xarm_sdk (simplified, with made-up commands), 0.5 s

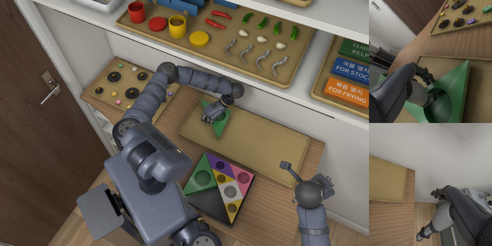R 492 -260 1077, 0 0 -100, 100 0 0, 96, tips 15 -12 123, 21 106 124, 4 106 125, -13 107 122, -28 104 102. L 478 273 853, 1 0 -100, 97 -24 0, 23, tips 15 -28 124, 24 -65 125, 7 -65 126, -10 -40 66, -21 -39 59. Base. Camera 1 -294 2043, 26 44 -86, 84 -55 -3
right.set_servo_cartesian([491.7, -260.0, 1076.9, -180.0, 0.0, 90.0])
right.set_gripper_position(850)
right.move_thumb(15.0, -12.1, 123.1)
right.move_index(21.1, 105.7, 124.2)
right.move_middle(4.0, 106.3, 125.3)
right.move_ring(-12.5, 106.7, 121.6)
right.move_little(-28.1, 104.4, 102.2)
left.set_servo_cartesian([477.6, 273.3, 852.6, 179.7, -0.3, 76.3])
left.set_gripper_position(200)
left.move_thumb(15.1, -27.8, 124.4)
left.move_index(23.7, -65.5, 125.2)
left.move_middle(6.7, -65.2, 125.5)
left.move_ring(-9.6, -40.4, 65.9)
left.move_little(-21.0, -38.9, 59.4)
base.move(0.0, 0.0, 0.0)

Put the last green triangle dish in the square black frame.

right.set_servo_cartesian([491.4, -260.0, 1077.0, -180.0, 0.0, 90.0])
right.move_thumb(14.9, -12.0, 123.1)
left.set_servo_cartesian([477.6, 273.3, 852.8, 179.7, -0.3, 76.3])
left.set_gripper_position(57)
left.move_thumb(15.1, -35.8, 124.4)
left.move_index(23.7, -56.9, 125.3)
left.move_middle(6.7, -57.2, 125.2)
left.move_ring(-9.6, -40.5, 65.7)
left.move_little(-20.9, -39.0, 59.0)
base.move(-0.2, 0.0, 0.0)
